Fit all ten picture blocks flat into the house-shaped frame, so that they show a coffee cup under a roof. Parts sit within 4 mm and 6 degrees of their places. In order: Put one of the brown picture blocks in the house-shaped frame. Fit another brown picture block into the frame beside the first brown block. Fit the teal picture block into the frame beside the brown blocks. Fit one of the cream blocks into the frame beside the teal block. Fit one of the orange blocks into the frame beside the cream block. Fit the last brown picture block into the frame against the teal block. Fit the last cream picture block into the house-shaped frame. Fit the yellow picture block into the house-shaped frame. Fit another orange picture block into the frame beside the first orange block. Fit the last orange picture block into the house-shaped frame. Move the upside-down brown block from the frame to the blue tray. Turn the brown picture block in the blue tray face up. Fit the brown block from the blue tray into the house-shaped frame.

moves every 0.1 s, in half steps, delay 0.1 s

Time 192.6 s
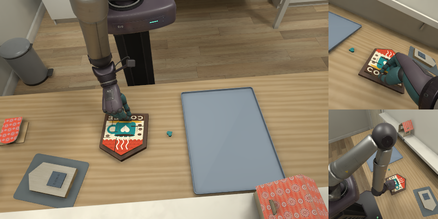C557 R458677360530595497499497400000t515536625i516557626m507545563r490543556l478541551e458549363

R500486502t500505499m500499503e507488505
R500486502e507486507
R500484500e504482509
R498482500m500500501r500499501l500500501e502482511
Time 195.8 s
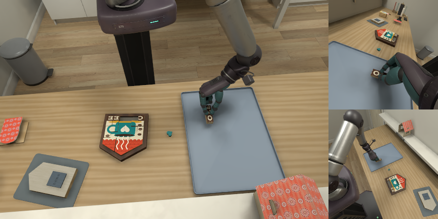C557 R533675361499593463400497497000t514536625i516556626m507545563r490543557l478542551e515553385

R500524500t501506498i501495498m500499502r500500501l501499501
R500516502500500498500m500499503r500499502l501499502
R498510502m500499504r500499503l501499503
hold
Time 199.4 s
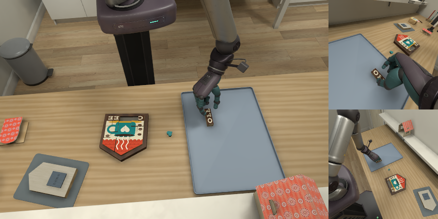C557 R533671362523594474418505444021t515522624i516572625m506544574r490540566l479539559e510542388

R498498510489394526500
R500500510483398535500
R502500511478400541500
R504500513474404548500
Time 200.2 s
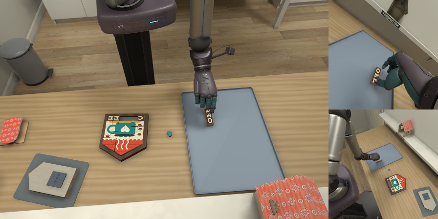C557 R533671365505597475513474404021t515522624i516572625m506543574r490540566l479539560e518541398

R503502515466416561500
R501504515466416561500
R501504515466416561500
R499506516466414559500e542530555
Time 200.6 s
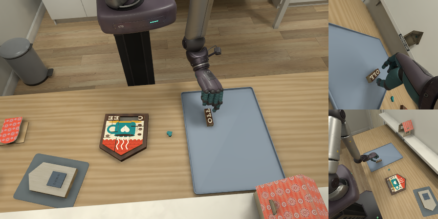C557 R534672366490590457562471427021t515522624i516572625m506543574r490540566l479539560e526544406

R497504514467410555500e538530548
R495506513470406551500
R493506513473406546500
R492514511479416537500
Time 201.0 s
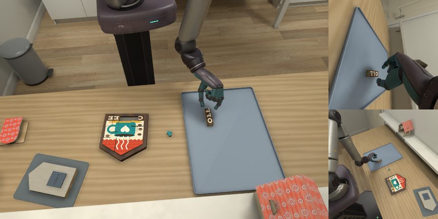C557 R534672367491577437594486469021t515522624i516572625m506543574r490540566l479539560e532549413

R492518511483430527500
R495518507491454517500
hold
hold
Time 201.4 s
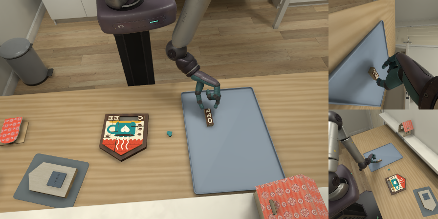C557 R533674368504571429600500505021t515522624i516572625m506543574r490540566l479539560e535554414

R498500502
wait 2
R498508502
R498518502
R498530502
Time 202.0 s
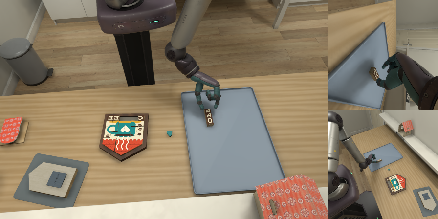C557 R533675368505571429600500507021t515522624i516572625m506543574r490540566l479539560e535555414

R498534502
R498534502500498500500
R498528502
hold
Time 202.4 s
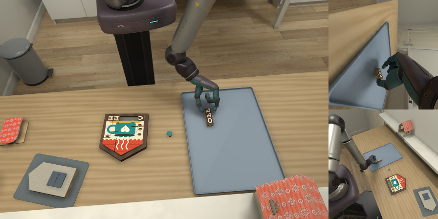C557 R533680368505571429600500507021t515522624i516572625m506543574r490540566l479539560e536561412

hold
R498502502
hold
hold
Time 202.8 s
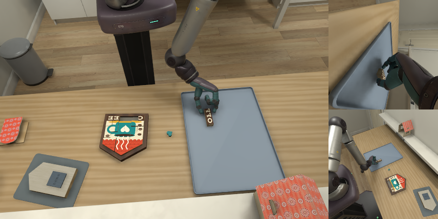C557 R533682368505571430600500508021t515522624i516572625m506543574r490540566l479539560e537563412

Rt500512500i500490500
R498498502502500498500
Rt500512500i500489500
Rt500501499i500499499
Rt501505498i501494498m500500498r500500498l500500498
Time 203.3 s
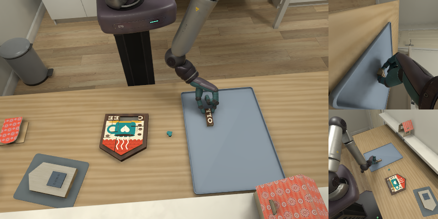C557 R533682368506571430600500508009t515530625i515565626m506543574r490540566l479539560e536563411

Rt501508497i501491497m500500497r500500497l501500497
Ri501492498m500500497r500500497
R498494500t501509498i501491498m500500497r500500497l501501497
R498476502498500500500m500500497r500500497
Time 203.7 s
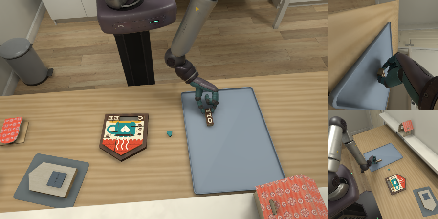C557 R533682368506571430600500508009t515530624i515564625m506543572r490540563l479539557e536563411

R498452502500502500500m500500497r500500497l500500498
R498434500508508502500m500500497r500500497l500500498
R500424498524514501500
R501430494547528499500m500500497r500501498l500501498
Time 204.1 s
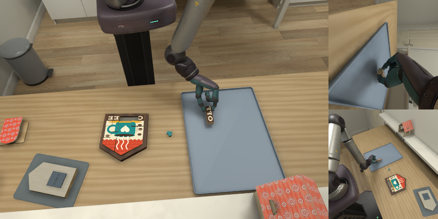C557 R533677368505572431600500507009t515530624i515564625m507544568r490540560l479540554e535557412

R500438490568538497500
R498446487583546491500m500500497r499501498l500501498
R497448483588550488500
R494450480587550482500
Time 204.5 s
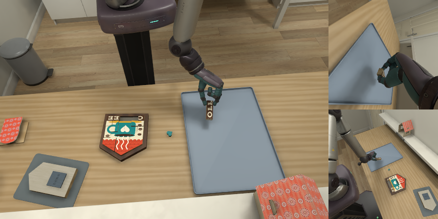C557 R534668368497589455599499490009t515530624i515564625m507544565r490541557l479541552e520536406

R492454476584548477500m500501499r500502499l500501499
R489458471581548473500e305482381
R488464467577548468500e306510385
R487474461577550460500e321538394
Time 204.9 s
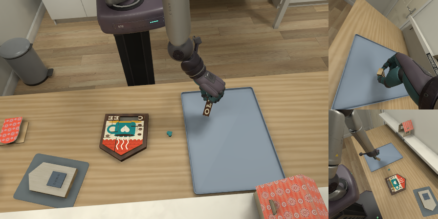C557 R533662367501600500593499464009t515530624i515564625m507544563r490542556l478542551e493525389

R486486459576550454500e348562402
R483504460576552445500e373588406
R482520466572552441500e391608412
R483536474569552436500
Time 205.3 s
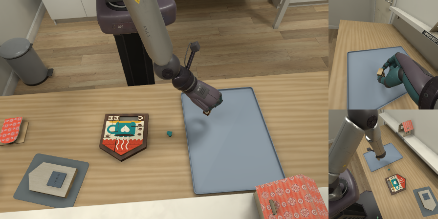C557 R533659362527590535580499440009t515530624i515564625m507545563r490543556l478542550e468532374

R485546483564550431500
R488552490550542440500
R491552496533530457500
R494542499
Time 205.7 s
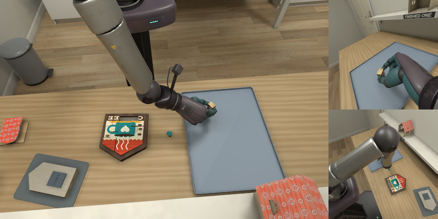C557 R532664359564559549561499421009t515530624i515564625m507545563r490543556l478542550e453554361

R498528502
hold
hold
R498500502
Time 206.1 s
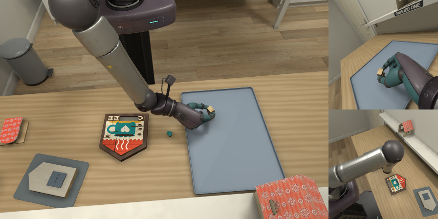C557 R532669359573549548555499417009t515530624i515564625m507545563r490543556l478542550e449564358

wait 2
R500500502
R500504502502500500500
R498506500500500502500t500509497
R494506499497500504500
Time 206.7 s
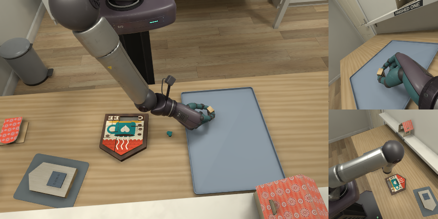C557 R532670359573549548555500417009t515530624i515564625m507545563r490543556l478542550e450565358

R491504496495500507500
R487504495494500509500
R487504493494500509500
R487504493494500509500
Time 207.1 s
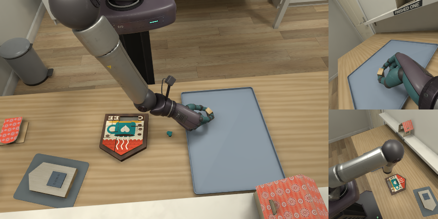C557 R531671358571552547555500417009t515531624i515564625m507545563r490543556l478542550e450564358

R487502493494500509500
R487504495494500511500
R489504496494500511500
R489506496492500511500
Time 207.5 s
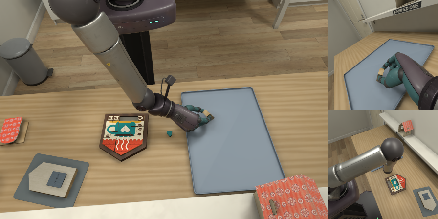C557 R529672357568557545555500417009t515531624i515564625m507545563r490543556l478542550e450562359

R489506496492500511500
R489506496492500511500
R489506494494500509500
R489506494494500509500
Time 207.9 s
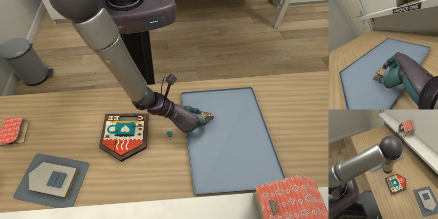C557 R527673356565563543555500417009t515531624i515564625m507545563r490543556l478542550e451560359

R491508494494500509500
R491508496492500511500
R491510496492500511500
R491510496492500511500
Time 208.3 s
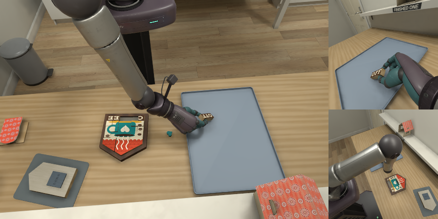C557 R526675355562567541555500417009t515531624i515564625m507545563r490543556l478542550e452558360

R493510497494500511500
R493510497494500511500
R492510498494500509500
R492512498492500509500
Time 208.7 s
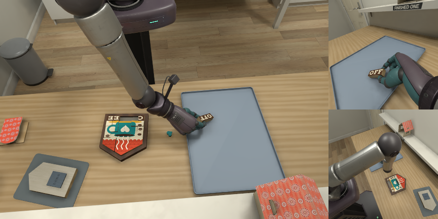C557 R524677354558572539555500417009t515531624i515564625m507545563r490543556l478542550e454557360

R494512499492500509500
R494512499492500511500
R496512499494500511500
R496512501494500511500
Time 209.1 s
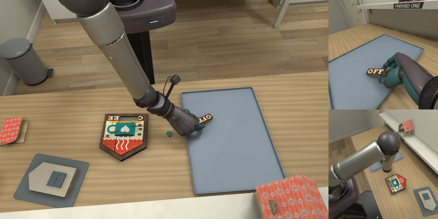C557 R523679353554576536555500417009t515531624i515564625m507545563r490543556l478542550e455557360

R496514499494500511500
R496512501494500509500
hold
hold
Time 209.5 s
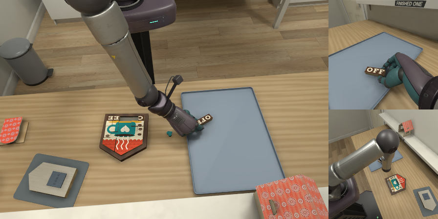C557 R523681353550580533555500417009t515531624i515564625m507545563r490543556l478542550e458556360

hold
R498500500
hold
hold
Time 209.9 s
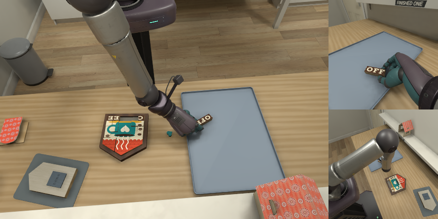C557 R523682353549581533555500417009t515531624i515564625m507545563r490543556l478542550e459556360

R500498502t500505499i501494498
R500496502t500501500i500499500
Rt500498500i500502500
R500494502t500497500i500504500
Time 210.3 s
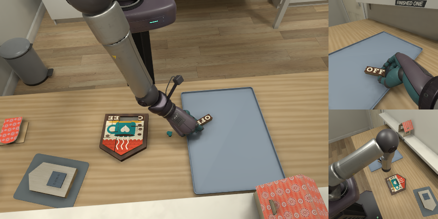C557 R523681353549581533555500417010t514530624i515565625m507545563r490543556l478542550e459556360

R500486502t500492500i500507500m500500502r500499501l500499501
R498476502i500507500m500499506r500497503l501497503
R498460502i500504500r500498506l500499504
R498448502t501498500m500500506r500499504l500499503
